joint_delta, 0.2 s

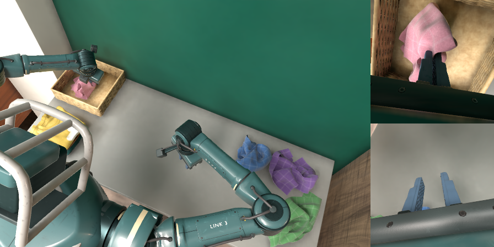R joints 103 59 -104 126 -86 84 -80, 361 -220 939, 0 0 -100, 56 83 0, 30. L joints 94 40 -112 84 73 -75 -131, 565 299 864, 21 30 -93, 4 -95 -30, 3. Torso joints 368. Base. Camera -15 -329 1911, 46 15 -88, 39 -92 5

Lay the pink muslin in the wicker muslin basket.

L480485505492498515515502
